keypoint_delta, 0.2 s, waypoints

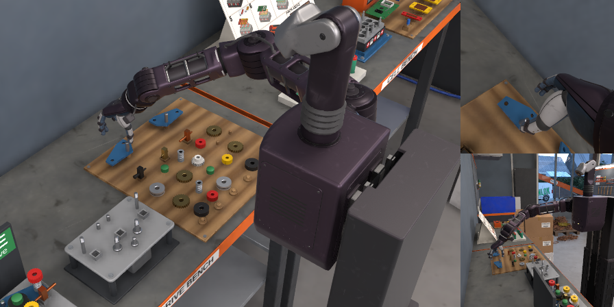R -250 1031 1215, 0 100 0, -89 0 46, 64, tips 13 1 104, 20 77 106, 5 78 105, -8 34 56, -18 33 50. Base. Camera 1990, 2 67 75, 100 -3 0

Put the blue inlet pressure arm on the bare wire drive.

R500523499492499506508499496t500503500i500498500m500498500r499500499l500500500 B501500501
